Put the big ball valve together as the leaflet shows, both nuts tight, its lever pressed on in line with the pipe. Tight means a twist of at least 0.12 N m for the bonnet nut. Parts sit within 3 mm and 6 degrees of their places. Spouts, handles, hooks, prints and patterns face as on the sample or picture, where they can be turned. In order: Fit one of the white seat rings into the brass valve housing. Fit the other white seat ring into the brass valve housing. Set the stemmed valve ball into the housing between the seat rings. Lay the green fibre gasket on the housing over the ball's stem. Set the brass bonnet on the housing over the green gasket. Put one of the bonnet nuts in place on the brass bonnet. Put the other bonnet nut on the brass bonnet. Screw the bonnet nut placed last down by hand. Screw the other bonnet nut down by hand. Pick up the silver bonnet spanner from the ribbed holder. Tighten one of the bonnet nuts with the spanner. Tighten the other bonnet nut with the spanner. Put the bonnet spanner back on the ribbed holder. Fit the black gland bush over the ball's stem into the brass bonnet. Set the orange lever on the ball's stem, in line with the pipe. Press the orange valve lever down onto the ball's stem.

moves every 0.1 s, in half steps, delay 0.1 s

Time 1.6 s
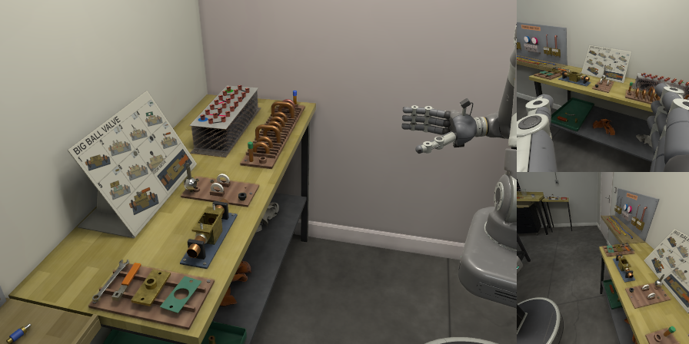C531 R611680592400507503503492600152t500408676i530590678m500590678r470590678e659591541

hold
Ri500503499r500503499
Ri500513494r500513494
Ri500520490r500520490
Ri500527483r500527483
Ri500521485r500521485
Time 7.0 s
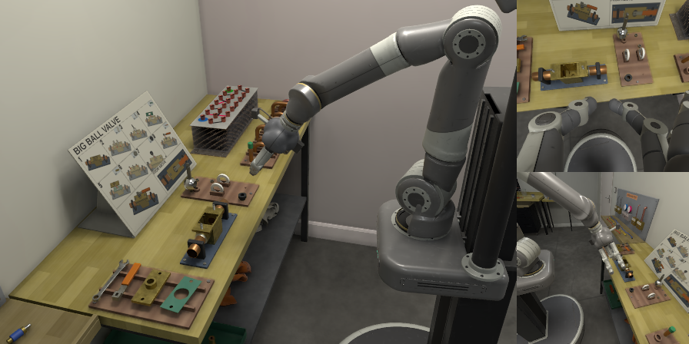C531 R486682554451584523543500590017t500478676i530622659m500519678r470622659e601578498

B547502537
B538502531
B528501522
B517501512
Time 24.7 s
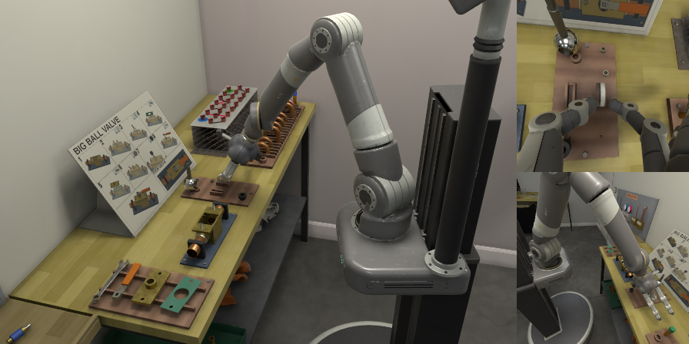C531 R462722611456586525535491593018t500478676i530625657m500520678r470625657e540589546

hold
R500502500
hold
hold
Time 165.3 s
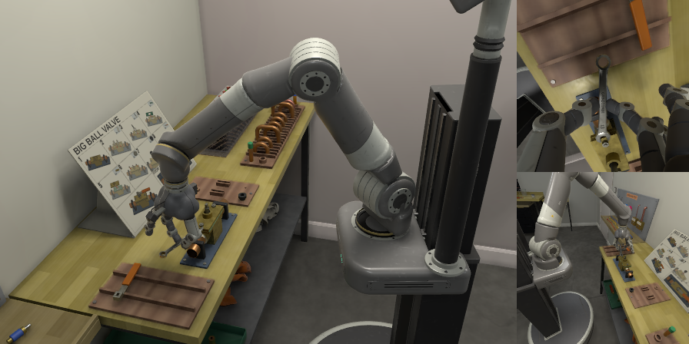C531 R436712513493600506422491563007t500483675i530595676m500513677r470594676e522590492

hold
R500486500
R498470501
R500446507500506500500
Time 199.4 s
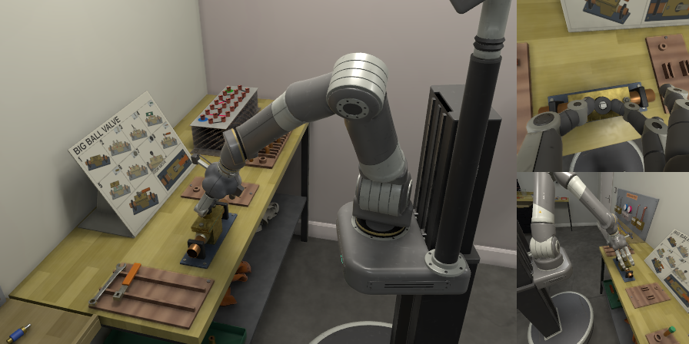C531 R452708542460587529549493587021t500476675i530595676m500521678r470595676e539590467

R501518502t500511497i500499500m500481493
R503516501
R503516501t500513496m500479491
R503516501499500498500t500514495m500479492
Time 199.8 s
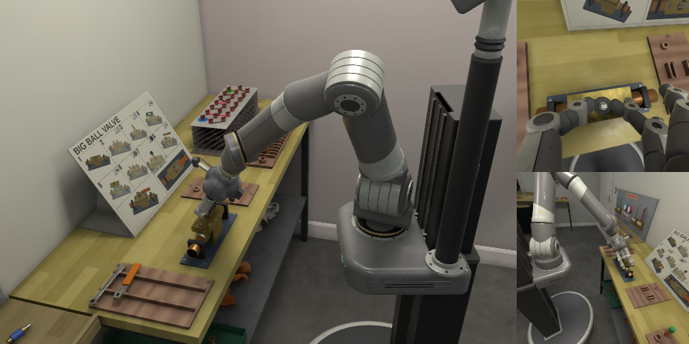C531 R452709542459586529549494587021t500477675i530594676m500520677r470595676e538589470

hold
Rt500515495m500477491
R503514501t500512496m500481493
R503512501t500504499m500493498
Rt500499500m500501500
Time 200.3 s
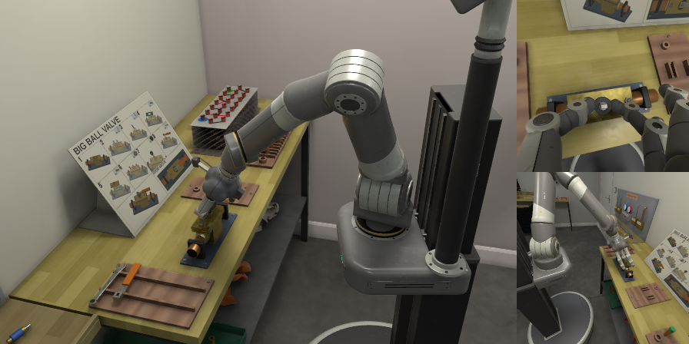C531 R452709542459587529549494587021t500477675i530594676m500521677r470595676e538589470

Rt500498500m500502500
Rt500497500m500503500
R501506502t500496500m500503500
R501504502t500492501i500514493m500506500r500515492
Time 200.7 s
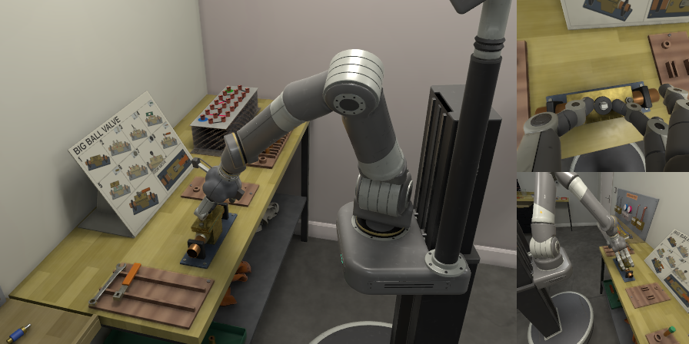C531 R452710542459587529549494587026t500475674i530594676m500524677r470595676e538589470

R503494501t500491502i500517491m500506501r500520489
R502480499t500490502i500517490m500504501r500522486
R500456500t500496502i500516489r500515489
R496442498502496499500t500500501i500513490r500510492
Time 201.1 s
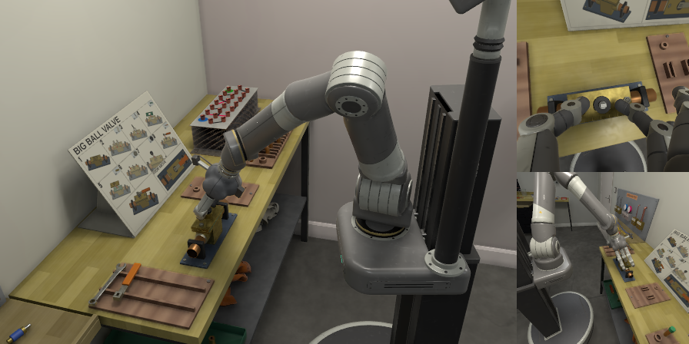C531 R452707542460587529549494587041t500466676i530612667m500530678r470616664e539590469

R480446481503480494500t500502500i500509493r500506495
R463462464505462488500i500505496
R444486447509444483500r500502498
R434504437510432481500
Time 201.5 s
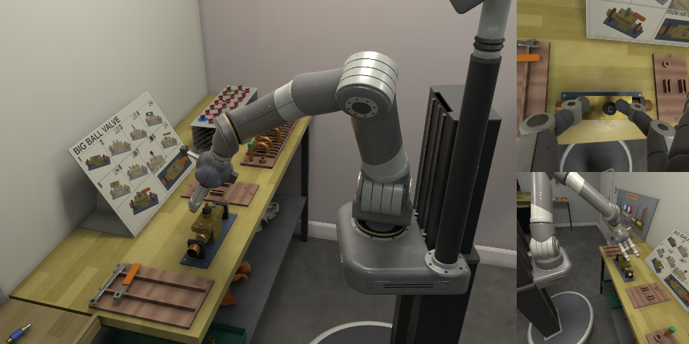C531 R446697537460589523529488595040t500467676i530625657m500530678r470624658e544589466

R429512432510430478500
R428512431510428478500
R429514428509428479500
R429514428509428479500
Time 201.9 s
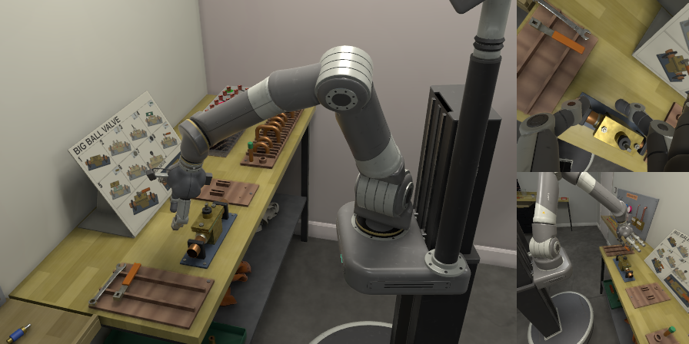C531 R431699521467594510473480594040t500467676i530625657m500530678r470625657e534589474

R429514428509428479500
R429514428509428479500
R427516429509426479500
R428522431510428481500
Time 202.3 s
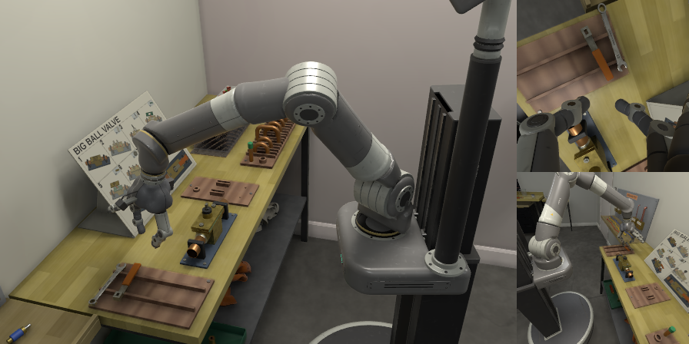C531 R415702505480598503424483563040t500467676i530625657m500530678r470625657e518596476

R436536437506438483500e424566493
R451546450505452485500
R472544472503472494500
R491534492
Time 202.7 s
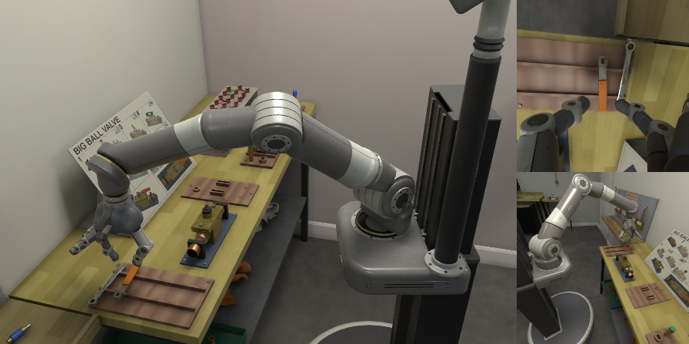C531 R402711493493600502403493524040t500467676i530625657m500530678r470625657e501611475

R500516500
hold
R500500500500500500500
hold
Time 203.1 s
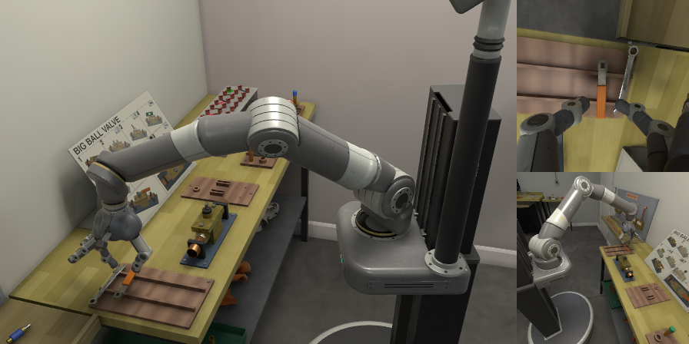C531 R402714492492600502403492522040t500467676i530625657m500530678r470625657e499613475

R501500502
Rt500505500m500496500
R500508500m500495500
R498518501t500502500m500499500
R499534503498498501500t500507498i500499501m500491497r500498502
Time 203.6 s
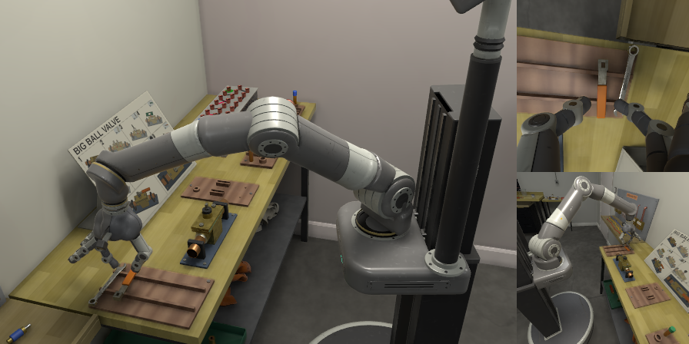C531 R402715492493600502403492522034t500470676i530625657m500527678r470625657e499613475

R499544503t500502500i500500499m500498500r500500501
R498542501t500505498i500499501m500492498r500498502
R498536501t500499500i500501499m500502501r500500499
R498526501t500499501i500504496
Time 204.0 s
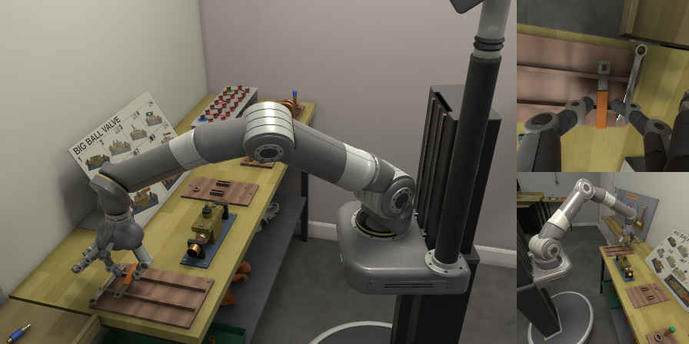C531 R401723493492600501403492521025t500474675i530622660m500522677r470624658e496616475

R499520503i500503497r500504496
R500510500i500503497m500502501r500505496
hold
hold
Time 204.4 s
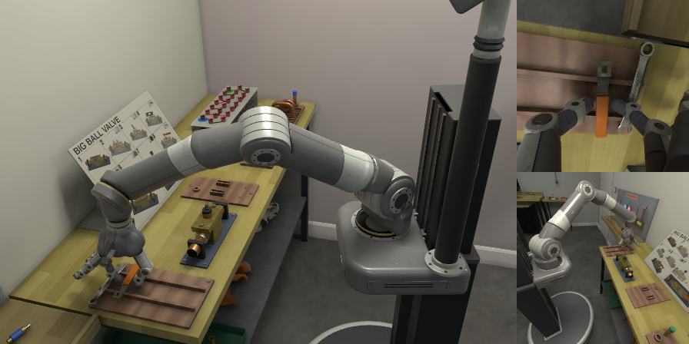C531 R401728493492600501403492521028t500473676i530622659m500524678r470622660e495618475

R500500500r500501499
Rt500505500i500503498m500496500
Rt500506500m500495500
Rt500506500m500495500
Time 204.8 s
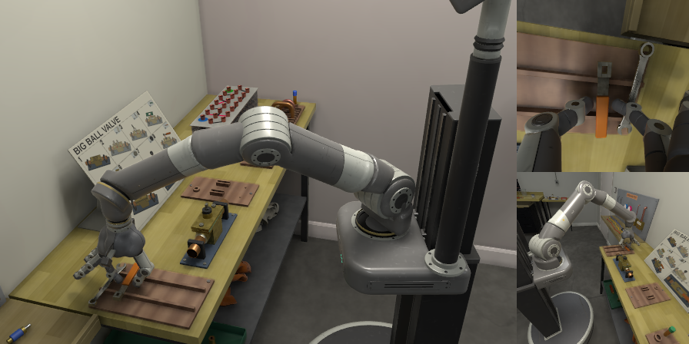C531 R401728493492600501403492521027t500474676i530623659m500524678r470625657e495618475

Rt500506500m500495500
Rt500504499i500500501m500495499r500499500
Rt500510496i500495504m500484494r500496503
R500498500t500517492i500493506m500473487r500493506
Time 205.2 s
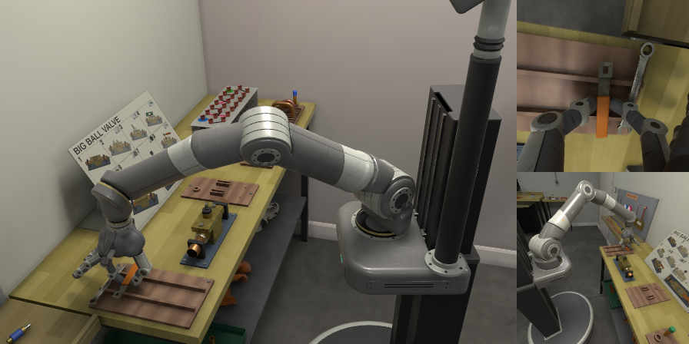C531 R401728493492600501403492521017t500479676i530625657m500520679r470624658e495618475

R500486500t500515493i500490508m500475489r500492506
R501470502t500515494i500494505m500476490r500492506
R510452513i500496503r500492506
R520442527i500498501r500492505
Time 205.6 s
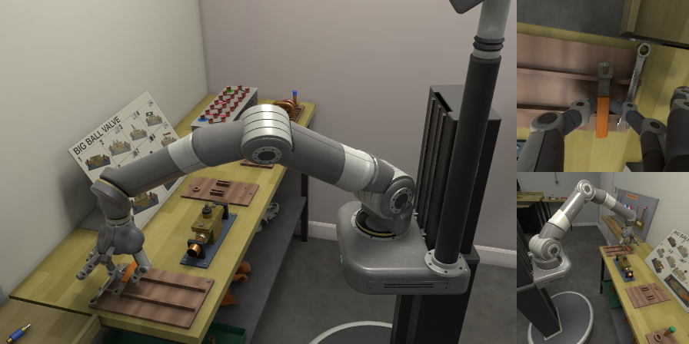C531 R401724493492600501403492522014t500481675i530611668m500518678r470615664e496616475

R536446551i500498501r500492505
R551456572502502499500i500498501r500492505
R558462582502504499500i500495503r500492505e539454524
R561464582502504499500i500494503r500492504e539458524
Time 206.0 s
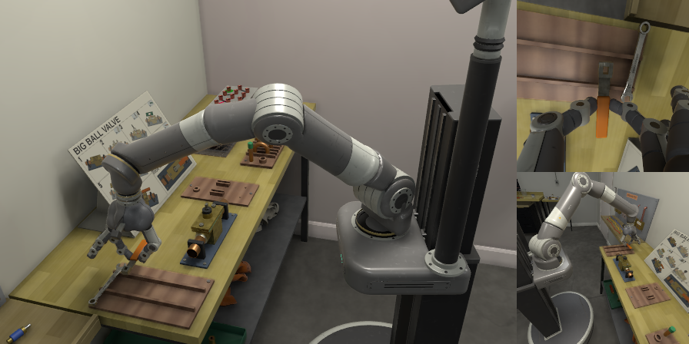C531 R409713504492600502403492522014t500481675i530608670m500518678r470606671e503606480

R559466583i500495503r500493504
R558466584502502499500i500495502r500494503
R558466582502504496500i500495502m500477490
R559464583502504496500
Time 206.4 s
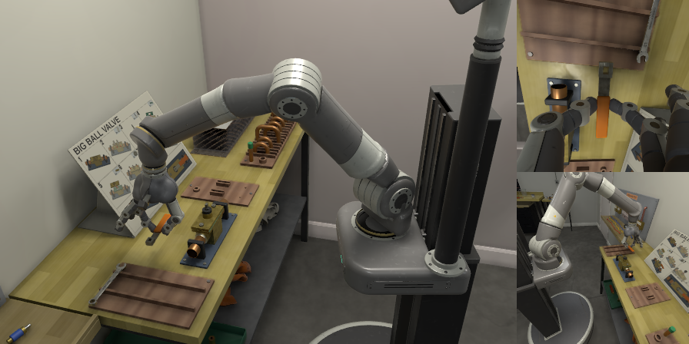C531 R423705522491600502403491524014t500481675i530602673m500518678r470597676e513597487

R558466582i500495502
R559466583502502499500
R559466583502504499500
R557470580502504499500
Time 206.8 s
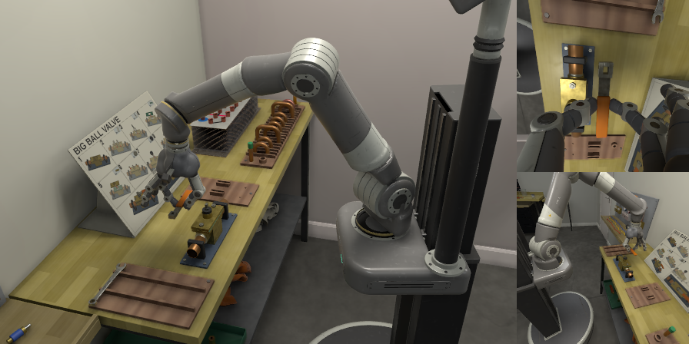C531 R436698540492600504404491526014t500481675i530596676m500518678r470595676e521589495

R554488575e518488520
R547508565501502497500e503496514
R526522538
R508528514502502499500
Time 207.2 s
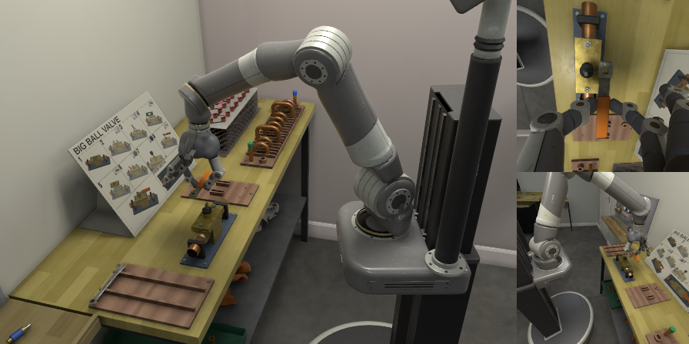C531 R448695556493600504404492528014t500481675i530595676m500518678r470595676e527586500

R500518500
hold
hold
hold
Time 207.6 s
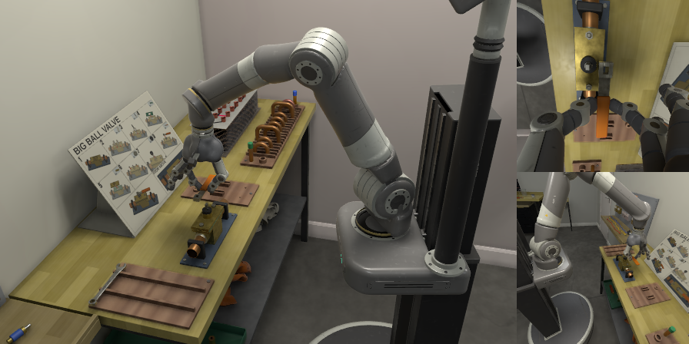C531 R449699558493600505405492529014t500481675i530595676m500518678r470595676e525587501

R508504498
R520506495498500501500
R527508494497502502500
R528508496
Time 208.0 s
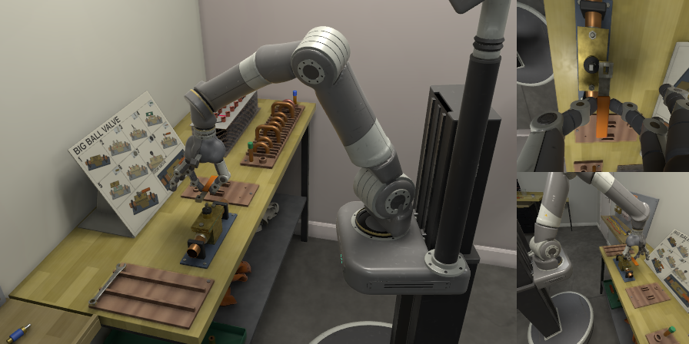C531 R452700558493600505405492529014t500481675i530595676m500518678r470595676e527586501

R520512495497502499500
R510514497
R503516501
R501514502
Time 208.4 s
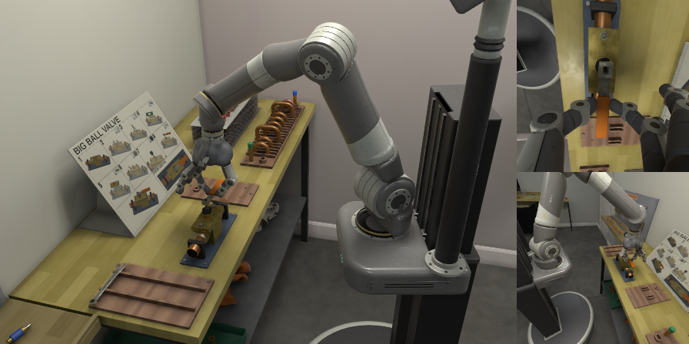C531 R456702556492600503405492530014t500481675i530595676m500518678r470595676e529585502

R500512500
R500512500
hold
hold
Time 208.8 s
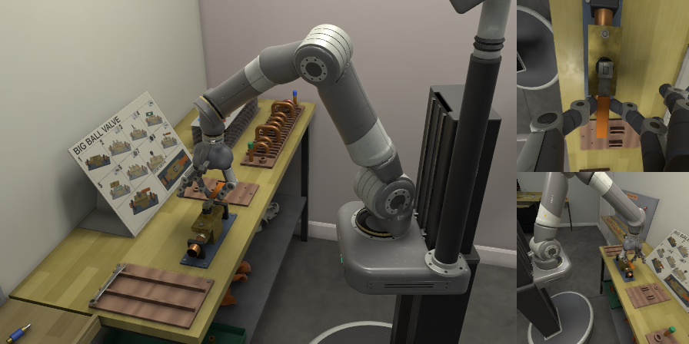C531 R456705557493600503405492530014t500481675i530595676m500518678r470595676e527586502

Rt500511496m500481493
R500500500t500504499m500493498
Rt500499500m500501500
R501502497t500498500m500502500
R497502486t500497500m500503500
R491500473t500496500m500503500
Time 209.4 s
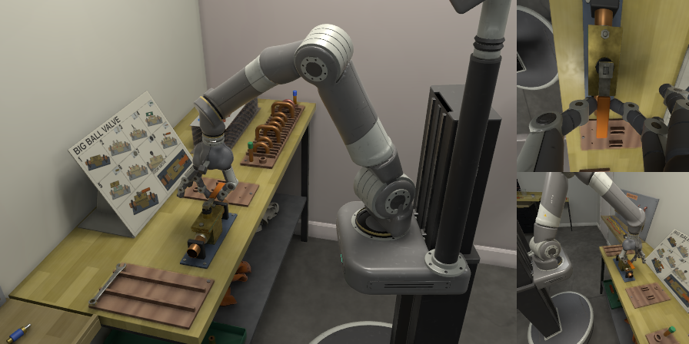C531 R456705556493600503405492530019t500479676i530595676m500521678r470595676e527586502

R484498456
R481494446t500497500i500512494r500512494
R484494452i500520489m500501500r500519490
R489496465i500520488r500518489
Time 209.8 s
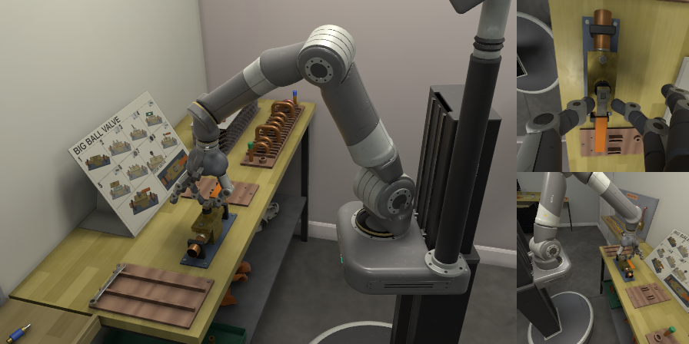C531 R452705546493600503405492530025t500475676i530602673m500523678r470602673e529585499

R495498482t500499500i500516489m500501500r500512491
Ri500511492r500507495
Ri500507494
hold
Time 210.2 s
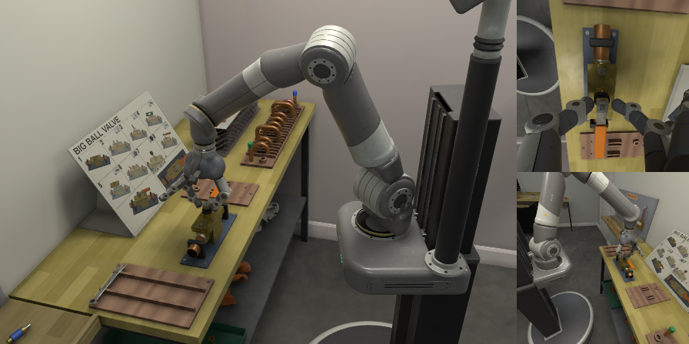C531 R451704543493600503405492530027t500474676i530622659m500524678r470614666e529585497

Rt500504500m500496500r500509492
Rt500505500m500495500
Ri500503497m500495500
Rt500505500m500495500
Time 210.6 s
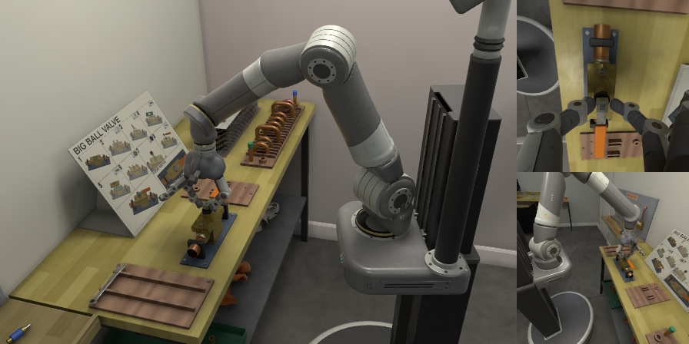C531 R451704543493600503405492530020t500477676i530622660m500521678r470620661e529585497

Rt500505500m500495500
Rt500500501m500498500
Rt500509496i500502499m500484493r500503498
Rt500519491i500498501m500470484r500499501
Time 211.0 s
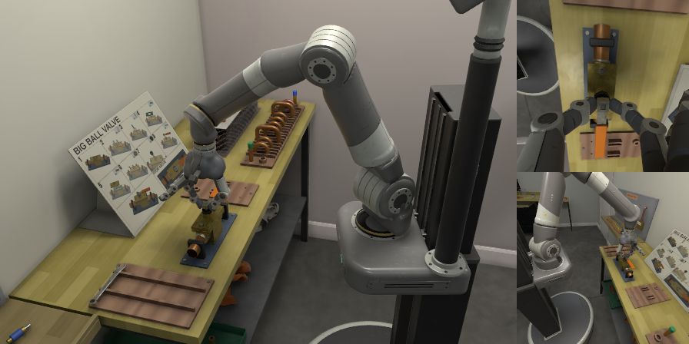C531 R451704543493600503405492530015t500479676i530621660m500518679r470620661e530585498

Rt500527486i500494505m500460476r500495504
R500508500500498500500i500492506m500461478r500492506
R500518500t500526487i500492506m500461478r500492506
R501524502i500492506r500492506
